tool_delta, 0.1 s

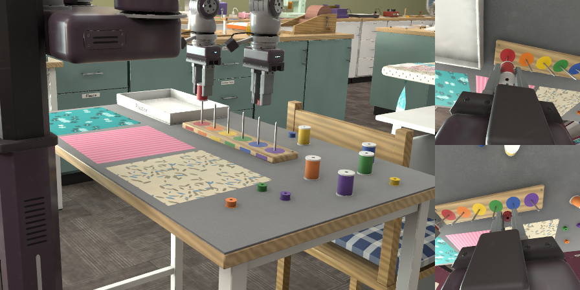R 113 256 1303, 0 100 0, 59 0 -81, 20. L -33 269 1474, 0 100 0, 59 0 -80, 31. Base. Camera 378, 1 28 96, 100 -3 0

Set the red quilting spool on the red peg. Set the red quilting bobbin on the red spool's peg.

R500500500500500500497 L500500506500500500497 B500500500
